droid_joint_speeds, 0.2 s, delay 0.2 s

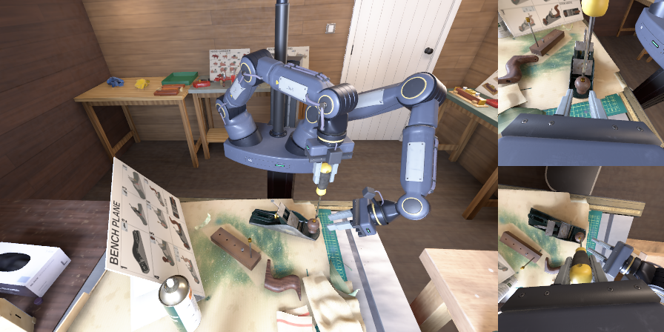R joints -54 67 -5 42 -8 86 -153, 434 246 247, 1 1 -100, -45 89 0, 32. L joints 50 47 20 87 16 69 48, 438 297 80, 0 -82 -57, -100 0 0, 30. Torso joints 587. Base. Camera 971 238 670, -75 -30 -59, -34 94 -5

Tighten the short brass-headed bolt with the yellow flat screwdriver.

[-0.04, -0.01, -0.17, 0.10, 0.16, -0.08, -0.07, 1.00, 0.00, 0.00, 0.00, 0.00, 0.00, 0.00, 0.00, 0.72, 0.000, 0.000, 0.000, 0.00]
